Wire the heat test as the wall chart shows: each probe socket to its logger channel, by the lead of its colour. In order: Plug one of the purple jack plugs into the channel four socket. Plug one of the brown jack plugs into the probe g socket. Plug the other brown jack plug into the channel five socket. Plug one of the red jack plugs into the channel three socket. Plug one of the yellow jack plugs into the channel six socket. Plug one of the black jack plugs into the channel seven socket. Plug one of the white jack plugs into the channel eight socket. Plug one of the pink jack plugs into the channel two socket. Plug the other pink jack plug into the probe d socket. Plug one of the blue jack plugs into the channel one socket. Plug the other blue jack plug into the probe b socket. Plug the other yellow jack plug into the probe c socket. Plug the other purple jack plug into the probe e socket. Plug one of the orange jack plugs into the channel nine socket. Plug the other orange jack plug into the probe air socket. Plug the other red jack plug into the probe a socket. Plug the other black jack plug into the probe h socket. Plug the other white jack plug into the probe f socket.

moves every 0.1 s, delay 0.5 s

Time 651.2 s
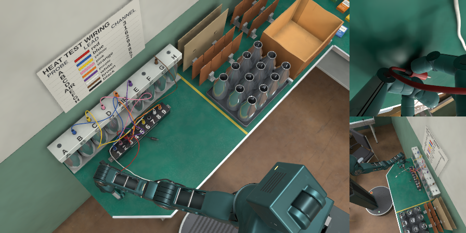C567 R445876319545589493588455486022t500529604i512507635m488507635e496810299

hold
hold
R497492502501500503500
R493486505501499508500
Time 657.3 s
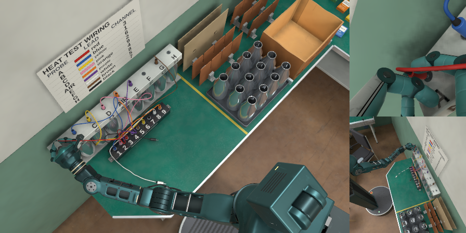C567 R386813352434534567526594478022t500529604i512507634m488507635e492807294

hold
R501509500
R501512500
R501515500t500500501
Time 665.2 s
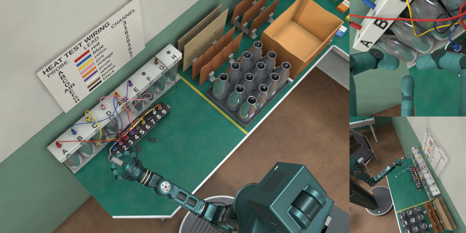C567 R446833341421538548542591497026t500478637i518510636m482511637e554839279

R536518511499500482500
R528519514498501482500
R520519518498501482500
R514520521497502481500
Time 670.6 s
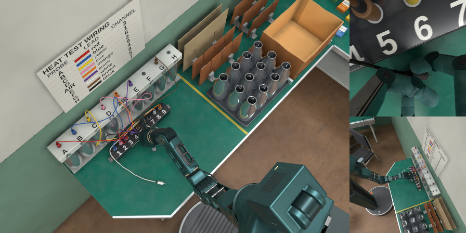C567 R473877376493596525599510491021t500529604i511507635m488507635e535830308

R524489501497497496500
R525491501497497496500
R525492502497497496500
R523493502497497496500
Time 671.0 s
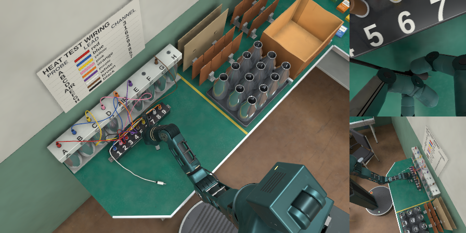C567 R480871376496598520599506492020t500528604i511507635m488507635e536830310

R519495501497498497500
R511497501
hold
R500500500
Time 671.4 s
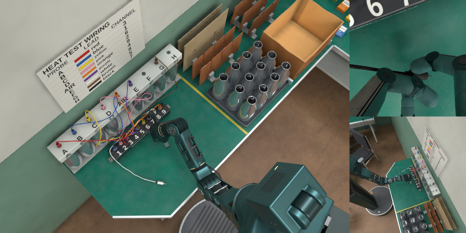C567 R491866377500599516600500497021t500529604i511507634m488507635e539829312

hold
R501500500500500499500
R509499501
R518498502500499498500
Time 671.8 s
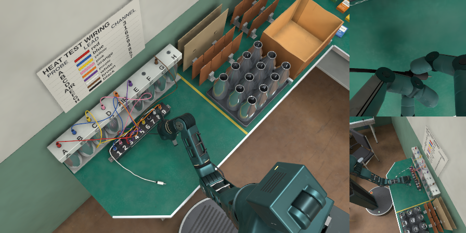C567 R498864377503599513600497499020t500529604i511507634m488507635e540829314

R523497502500499497500
R524497502500499497500
R524497502500500496500
R524498502500500496500
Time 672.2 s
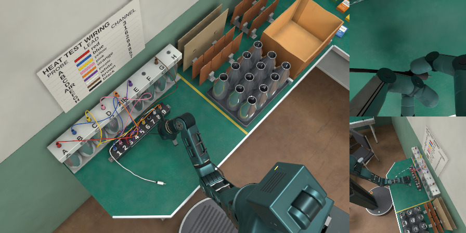C567 R499864377504599513600496499021t500529604i511507634m488507635e541829314

R522498502500499497500
R518498502500499498500
R510498501
R504499500500500499500
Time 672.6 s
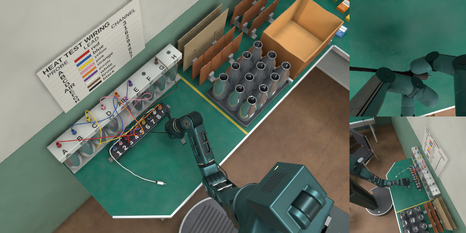C567 R509863378508599513600491500021t500529604i511507634m488507635e544830314

hold
hold
hold
R509500502502501499500
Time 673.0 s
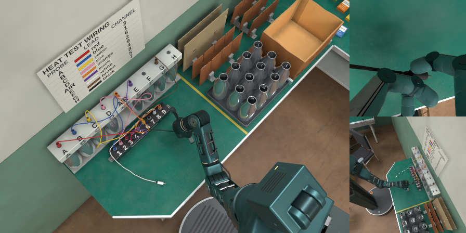C567 R517862379511598513599488501020t500529604i511507634m488507635e546830314

R518500504504502499500
R523500504505502498500
R525499504506503498500
R525499504506503498500
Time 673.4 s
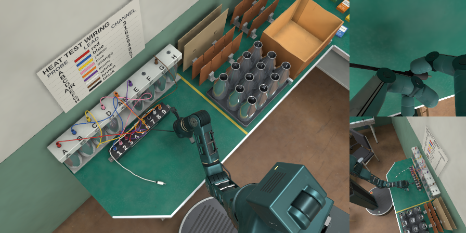C567 R517862379512598513599488501021t500529604i511507634m488507635e546830314

R524500504505502498500
R522499504505502498500
R518499503504502498500
R510499502
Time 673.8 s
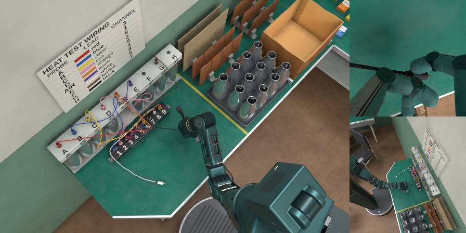C567 R526862381515597520599485497020t500528604i511507634m488507635e549832311

R503500501501500499500
hold
hold
R509500503
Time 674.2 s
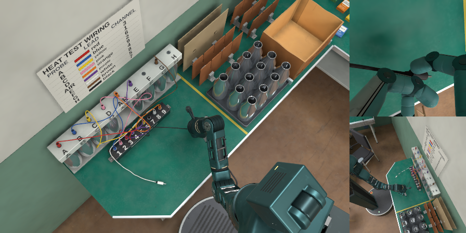C567 R536861383518595527598483492021t500529604i511507634m488507635e552833308

R519500507501499500500
R523500509502499499500
R524500509502499499500
R522500508
